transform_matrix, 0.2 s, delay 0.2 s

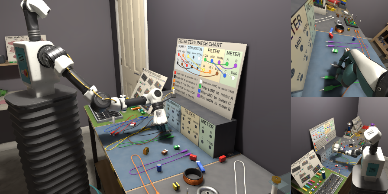R 377 -645 54, 23 -18 -96, -76 -64 -6, 1, tips 17 35 106, 20 56 108, 6 45 62, -10 42 56, -22 42 50. Base. Camera -494 -1337 637, 68 67 -32, 69 -72 -3
matrix: 0.601 -0.764 0.232 0.377 -0.745 -0.642 -0.184 -0.645 0.289 -0.062 -0.955 0.054; gripper: 0.001; thumb: 0.017 0.035 0.106; index: 0.020 0.056 0.108; middle: 0.006 0.045 0.062; ring: -0.010 0.042 0.056; little: -0.022 0.042 0.050
base: 0.000 0.000 0.000

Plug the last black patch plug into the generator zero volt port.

matrix: 0.737 -0.576 0.354 0.445 -0.619 -0.785 0.012 -0.587 0.271 -0.228 -0.935 0.078; gripper: 0.000; thumb: 0.019 0.043 0.102; index: 0.021 0.048 0.103; middle: 0.006 0.045 0.063; ring: -0.011 0.043 0.055
